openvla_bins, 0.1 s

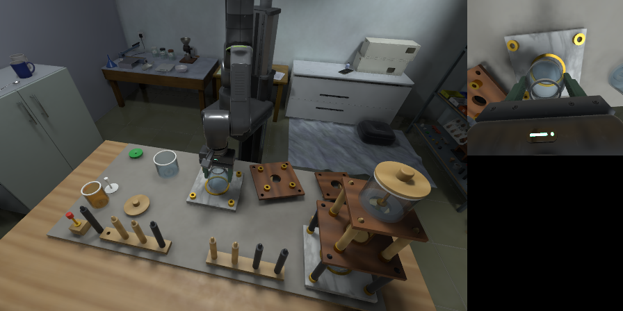R -55 75 761, -2 74 67, -98 -15 14, 75. Base. Camera 655, 2 -74 -67

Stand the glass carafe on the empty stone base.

127 127 128 128 128 128 162 128 128 128
